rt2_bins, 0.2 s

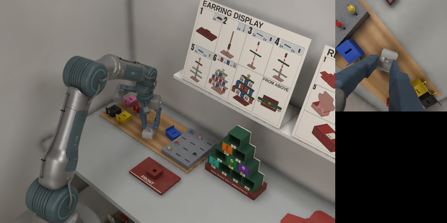R 573 132 55, -1 0 -100, -53 85 0, 32. Base. Camera -416 -935 1277, 57 54 -62, 69 -72 0

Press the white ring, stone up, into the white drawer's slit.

0 131 120 130 128 128 128 164 128 128 128
